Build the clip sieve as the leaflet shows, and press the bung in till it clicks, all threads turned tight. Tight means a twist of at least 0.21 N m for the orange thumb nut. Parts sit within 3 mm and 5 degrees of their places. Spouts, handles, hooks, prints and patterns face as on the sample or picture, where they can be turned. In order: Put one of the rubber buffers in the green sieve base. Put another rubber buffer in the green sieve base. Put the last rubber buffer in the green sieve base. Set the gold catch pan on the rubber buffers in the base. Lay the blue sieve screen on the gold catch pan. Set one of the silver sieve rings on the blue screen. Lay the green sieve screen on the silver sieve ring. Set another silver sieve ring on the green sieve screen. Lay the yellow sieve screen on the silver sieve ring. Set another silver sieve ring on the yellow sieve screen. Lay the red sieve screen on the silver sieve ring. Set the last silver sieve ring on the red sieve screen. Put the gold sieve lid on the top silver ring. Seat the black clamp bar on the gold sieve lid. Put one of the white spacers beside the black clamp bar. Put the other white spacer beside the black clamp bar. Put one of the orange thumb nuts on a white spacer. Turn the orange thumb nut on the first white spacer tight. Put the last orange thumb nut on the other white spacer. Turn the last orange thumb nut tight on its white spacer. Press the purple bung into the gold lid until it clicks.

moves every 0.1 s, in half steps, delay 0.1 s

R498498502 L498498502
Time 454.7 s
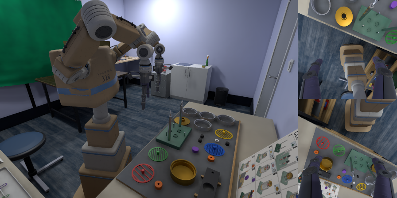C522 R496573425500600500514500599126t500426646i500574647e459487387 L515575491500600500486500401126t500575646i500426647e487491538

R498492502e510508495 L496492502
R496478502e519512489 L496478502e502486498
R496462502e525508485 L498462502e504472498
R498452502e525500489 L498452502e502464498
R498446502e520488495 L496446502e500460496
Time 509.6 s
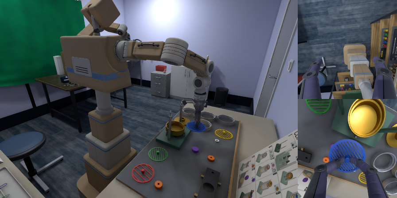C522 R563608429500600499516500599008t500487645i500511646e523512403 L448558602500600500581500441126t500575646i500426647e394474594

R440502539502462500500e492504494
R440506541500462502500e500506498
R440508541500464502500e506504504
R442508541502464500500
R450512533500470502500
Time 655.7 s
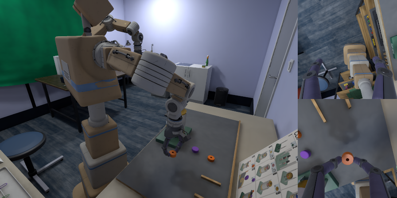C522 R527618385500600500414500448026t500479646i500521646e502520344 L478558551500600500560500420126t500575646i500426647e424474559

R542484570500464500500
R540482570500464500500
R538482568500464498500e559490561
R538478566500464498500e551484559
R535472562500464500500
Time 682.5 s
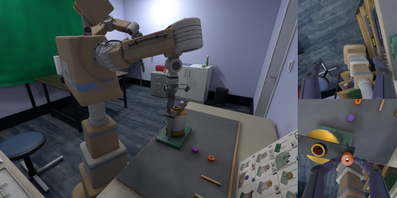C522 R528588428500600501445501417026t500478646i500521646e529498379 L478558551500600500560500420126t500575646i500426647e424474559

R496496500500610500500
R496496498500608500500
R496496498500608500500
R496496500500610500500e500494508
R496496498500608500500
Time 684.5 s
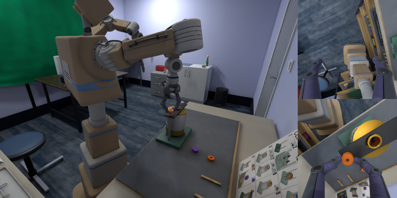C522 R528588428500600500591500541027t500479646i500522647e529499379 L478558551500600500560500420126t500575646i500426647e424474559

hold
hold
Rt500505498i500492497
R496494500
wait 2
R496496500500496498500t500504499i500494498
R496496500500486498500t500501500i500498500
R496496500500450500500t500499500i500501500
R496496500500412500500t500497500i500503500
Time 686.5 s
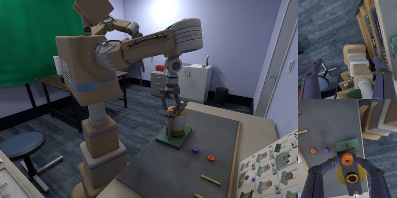C522 R528588428500600501424500565039t500472646i500528647e529499379 L478558551500600500560500420126t500575646i500426647e424474559

R496496500500388498500
R496496500500390500500
R496498500500392500500e500494504
R498498500500390500500
R498496500500392498500
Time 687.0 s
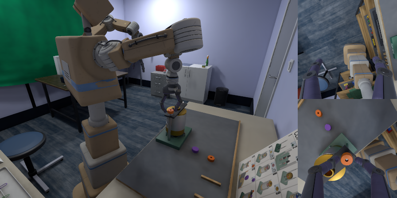C522 R528588428500600500405500468039t500472646i500528647e529498379 L478558550500600500560500420126t500575646i500426647e424474559

R496496500500392498500
R496496500500390500500e500496504
R496496500500390500500
R496498500500388500500
R496498500500392500500
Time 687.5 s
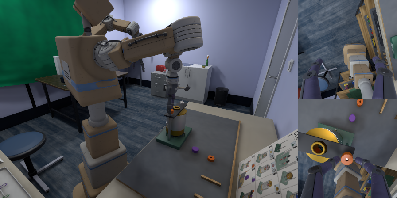C522 R528587428500600500479500402039t500472646i500528647e529497379 L478558551500600500560500420126t500575646i500426647e424474559

R498496500500390500500e500494506
R498496500500390498500
R496496500500392498500
R496498500500392500500
R496498500500390500500e500496504
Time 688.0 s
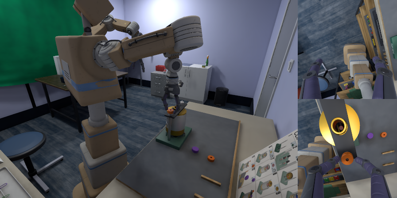C522 R528587428500600500579500439039t500472646i500528647e529497379 L478558551500600500560500420126t500575646i500426647e424474559

R498496500500398500500
R498496500500436500500
R496498500500478500500
hold
hold
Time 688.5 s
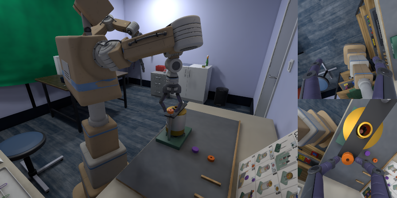C522 R528588428500600500600500494039t500472646i500528647e528497379 L478558551500600500560500420126t500575646i500426647e424474559

hold
hold
hold
R498498500
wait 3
R496496502500514500500t500513500i500488500
R496496502500536500500
R496498502500566500500t500505500i500491500
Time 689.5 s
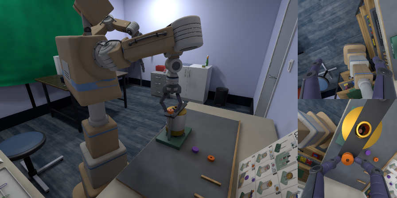C522 R528588428500600500599500486029t500478647i500523647e529497379 L478558551500600500560500420126t500575646i500426647e424474559

R498498502500594500500t500507496i500488495e500496506
R498498500500606500500t500515492i500476489
R496498500500606500500t500522490i500469484
R496496500500608500500t500521491i500470486
R496496500500610500500t500522491i500469486
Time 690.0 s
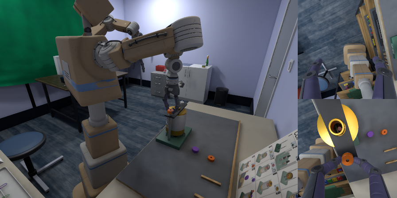C522 R528588428500600500542500409025t500479646i500521646e529498379 L478558551500600500560500420126t500575646i500426647e424474559

R496496500500610500500e500496506
R496494500500610500500
R496494500500610500500
R496496500500606500500
R496496500500608500500e500496506
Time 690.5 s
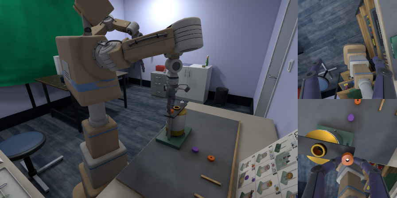C522 R528588428500600501453500412025t500479646i500521646e529498379 L478558551500600500560500420126t500575646i500426647e424474559

R496494500500610500500
R496494500500608500500
R496496500500608500500
R496494500500610500500
R494494502500608500500e502498504
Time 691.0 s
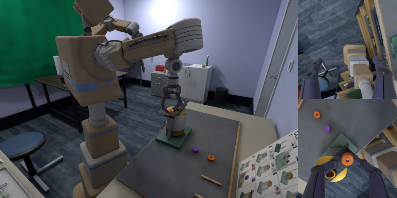C522 R528588428500600501400500493025t500479646i500521646e529498379 L478558551500600500560500420126t500575646i500426647e424474559

R494496502500610500500
R496494500500604500500
R496494500500584502500
R496494502500564500500e500494504
R496494502500554500500
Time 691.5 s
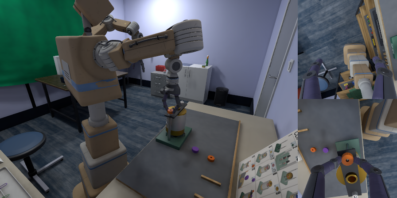C522 R528588428500600500433500574025t500479646i500521646e529499379 L478558551500600500560500420126t500575646i500426647e424474559

R496494502500554500500
R496494502500554500500
R496494502500552500500
R496494502500552500500
R496494502502554500500
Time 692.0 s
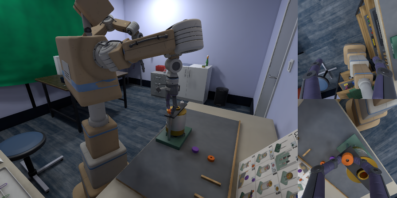C522 R528588428500600500481500598025t500479646i500521646e529499380 L478558551500600500560500420126t500575646i500426647e424474559

R496494502502554500500e498494500
R496494500500550500500
R496494502500538500500
R496494502500526500500
R498496500500520498500
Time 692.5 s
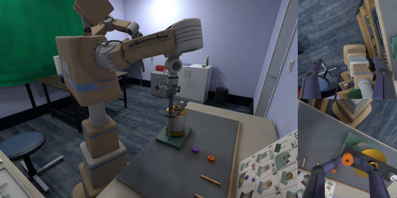C522 R528588428500600500520500598025t500479646i500520646e529498380 L478558551500600500560500420126t500575646i500426647e424474559

R498496500500518498500
R496494500500518500500
R496494500500520500500
R498496500500520500500
R498496500500520500500
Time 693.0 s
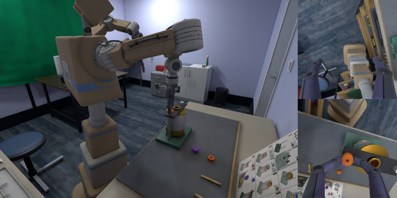C522 R528588428500600500534500594025t500479646i500520646e529499380 L478558551500600500560500420126t500575646i500426647e424474559

R496496500500500500500
hold
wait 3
Ri500471487
R496494500t500511496i500485495
R498490500500500500500t500499500i500500501
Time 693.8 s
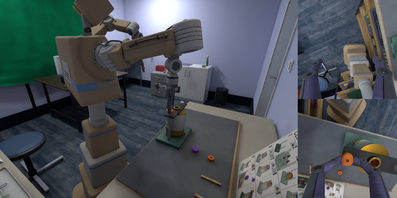C522 R528588428500600500535500594025t500479646i500521647e529499379 L478558551500600500560500420126t500575646i500426647e424474559

R504476500500494500500t500498500i500502500
R514464497500488498500t500496500i500504500
R526464495500480498500t500492500i500508499
R536472494500474500500
R546482496500472500500
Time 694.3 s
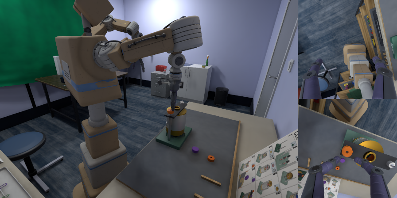C522 R534581427500600500521500598041t500471646i500528647e527497377 L478558551500600500560500420126t500575646i500426647e424474559

R552494497500472500500
R560512497500468500500
R564528495500464498500
R560542491500464498500e513512525
R551550487500464498500e513514525
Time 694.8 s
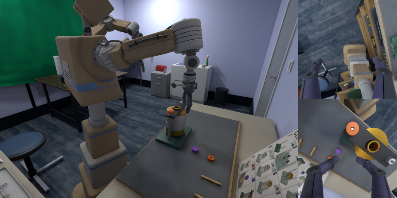C522 R551587426499600500491500600044t500469646i500530646e529499380 L478558551500600500560500420126t500575646i500426647e424474559

R545554484500464496500e513526519
R537558482500464496500e513538515
R533558480500464498500e510540507
R533558476500462498500e508540506
R530552470500464498500e506540500
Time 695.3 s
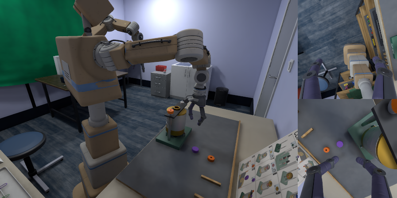C522 R562601421499600500461500592044t500469646i500530646e532506383 L478558551500600500560500420126t500575646i500426647e424474559

R528548462500464498500e504538502
R530544454500464498500e504538496
R527542448500464498500e502530498
R525540449500464498500e502526502
R527540448500464498500e502532506
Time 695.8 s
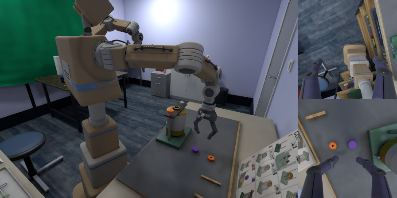C522 R570615409500600500432500573044t500469646i500530646e532516382 L478558550500600500560500420126t500575646i500426647e424474559

R525538451500466498500e500534508
R522536455500468498500e503536512
R516532465500474498500
R511526475500482498500
R505518488
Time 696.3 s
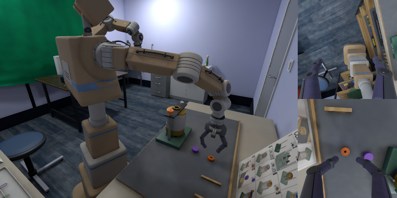C522 R578627397500600500414500550044t500469646i500530646e533525384 L478558550500600500560500420126t500575646i500426647e423474559

R498512496
R496506500
hold
hold
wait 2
R496508500
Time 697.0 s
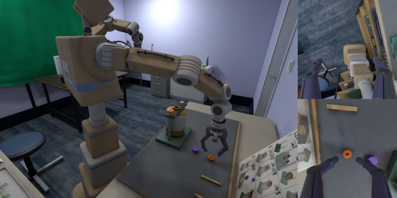C522 R578629397500600500413500550044t500469646i500530646e533527385 L478558551500600500560500420126t500575646i500426647e424474559

R496520500
R496528502500498500500
R496530500
R496526500
R496518500
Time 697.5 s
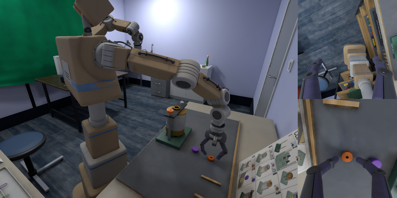C522 R578635397500600500413500549044t500469646i500530646e533531389 L478558551500600500560500420126t500575646i500426647e424474559

hold
R496498500
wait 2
Rt500506500i500494500
Rt500512500i500488500
Rt500513500i500488500
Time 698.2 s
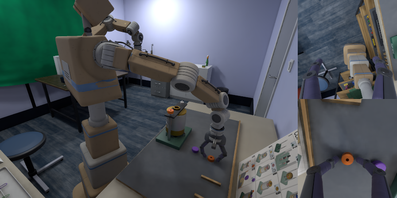C522 R578638397500600500413500549042t500471646i500529646e533534390 L478558551500600500560500420126t500575646i500426647e424474559

Rt500513500i500488500
Rt500503498i500496498
Rt500506496i500488495
Rt500510494i500481492
Rt500512495
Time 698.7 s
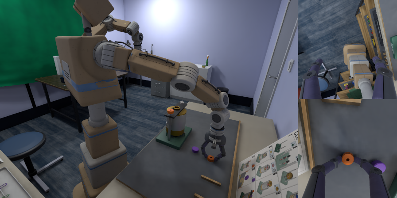C522 R578638397500600500413500549027t500479646i500522646e533534390 L478558551500600500560500420126t500575646i500426647e424474559

R496494500t500513496
R494482502500496500500t500512496
R494470506500490500500
R495462512500480500500
R493458518500474500500
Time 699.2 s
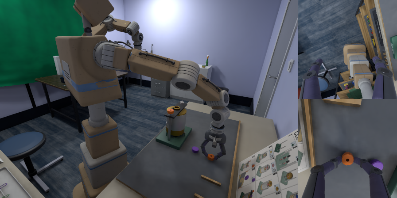C522 R578636397500600500411500546026t500479646i500522646e533531389 L478558551500600500560500420126t500575646i500426647e424474559

R493454520500470500500
R491452524500464500500
R491454526500462500500
R490454531500462500500
R490454533500464500500
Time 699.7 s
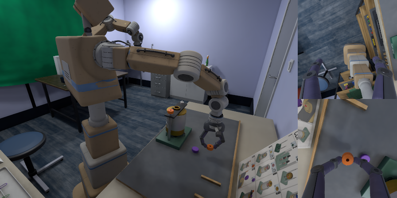C522 R577624403500600500401500517026t500479646i500522646e534522386 L478558551500600500560500420126t500575646i500426647e424474559

R490454535498464500500e505484512
R488456539498464500500e505490514
R488456541500462502500
R486454541500462502500
R488454541500464500500
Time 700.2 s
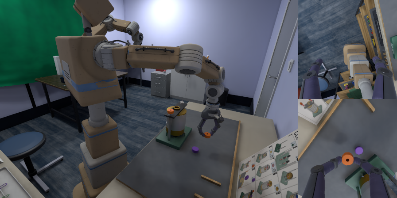C522 R575613413500600500402500481026t500479646i500522646e534517387 L478558551500600500560500420126t500575646i500426647e424474559

R488452539500464500500
R490452535500464500500
R492452530500464500500
R491450528500464500500
R489448527500464500500
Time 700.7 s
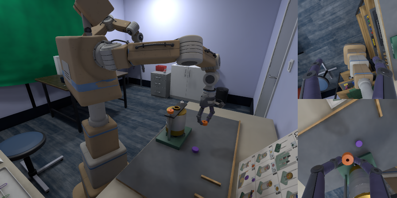C522 R573601423500600500414500449026t500479646i500522646e535509391 L478558551500600500560500420126t500575646i500426647e424474559

R489446525500462502500e499464526
R489446525500464502500
R487442525500464500500
R486440529500462500500
R482440531500464500500
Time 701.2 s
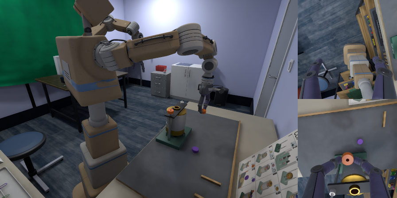C522 R571587430500600500437500422026t500479646i500522646e534500394 L478558551500600500560500420126t500575646i500426647e424474559

R480440535500464500500
R476444537500464500500e492460534
R474450541498462500500e488458539
R472456544500462500500e490466539
R472468542500466500500
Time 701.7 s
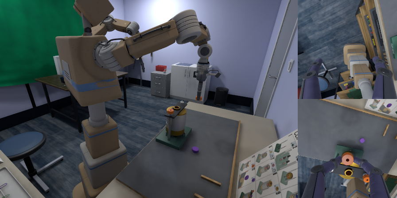C522 R566572440500600500468500405026t500479646i500522646e531490400 L478558551500600500560500420126t500575646i500426647e424474559

R470478540500466500500
R468488542500466502500
R468496544500466500500
R468506544500464500500
R466514544500464500500
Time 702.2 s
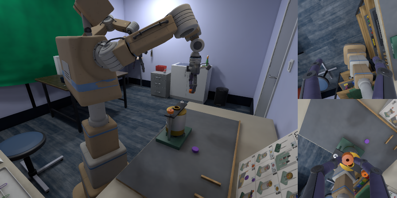C522 R559567452500600500500500400026t500479646i500522646e529485407 L478558550500600500560500420126t500575646i500426647e424474559

R466522544502464500500
R468524540502468500500
R474524531500474500500
R481522523500482500500
R489518511500490500500
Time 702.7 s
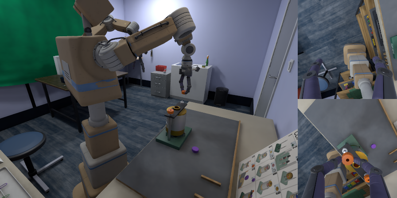C522 R552574463500600500531500405026t500479646i500522646e530487415 L478558551500600500560500420126t500575646i500426647e424474559

R494514502
R498506498502500500500
R498500498
hold
hold
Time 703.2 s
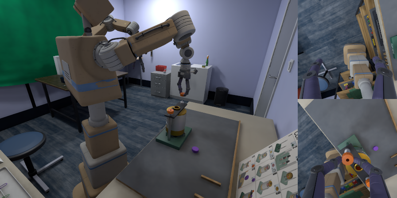C522 R551577464500600500535500406026t500479646i500522646e530489416 L478558551500600500560500420126t500575646i500426647e424474559

R496508500
R496522498
R496530498
R496532498
R498526500
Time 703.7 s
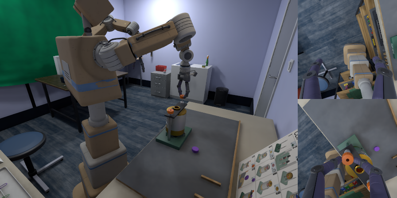C522 R551582464500600500535500406026t500479646i500522646e531492416 L478558551500600500560500420126t500575646i500426647e424474559

R496518500
R496506500
hold
Rt500510497i500484495
Rt500506499i500490497
